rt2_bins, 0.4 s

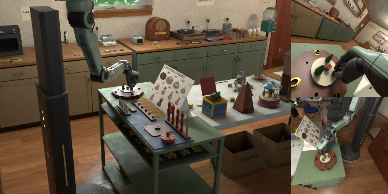R 602 406 886, 10 10 -99, 86 49 14, 4, tips 19 42 148, 32 64 150, 7 67 150, -13 52 67. Base. Camera -529 -1707 1772, 47 79 -38, 86 -51 1

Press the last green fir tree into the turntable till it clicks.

0 127 127 122 133 130 128 255 129 130 127 128 127 128 128 128 128 128 128 128 128 128 128
